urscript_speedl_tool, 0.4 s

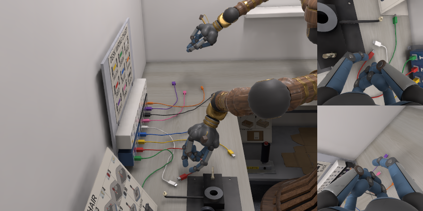R 130 717 1915, -77 63 8, 62 78 -7, 0, tips 0 27 137, 22 0 179, 0 -26 93, -23 1 179. L 68 909 1128, -46 84 -28, -72 -54 -43, 0, tips 0 -27 137, 20 0 179, 0 26 94, -20 0 179. Base. Camera 962, -3 49 87, 100 6 0

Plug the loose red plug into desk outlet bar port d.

speedl(in_tool([0.000, 0.000, 0.000, 0.00, 0.00, 0.00]), a=5) # right
rq_move(255) # right
set_thumb([0.000, 0.000, 0.000]) # right
set_index([0.000, 0.000, 0.000]) # right
set_middle([0.000, 0.000, 0.000]) # right
set_ring([0.000, 0.000, 0.000]) # right
speedl(in_tool([-0.004, 0.025, 0.083, 0.00, 0.00, 0.00]), a=5) # left
rq_move(255) # left
set_thumb([0.000, 0.000, 0.000]) # left
set_index([0.000, 0.000, 0.000]) # left
set_middle([0.000, 0.000, 0.000]) # left
set_ring([0.000, 0.000, 0.000]) # left
set_base([0.000, 0.000, 0.000])
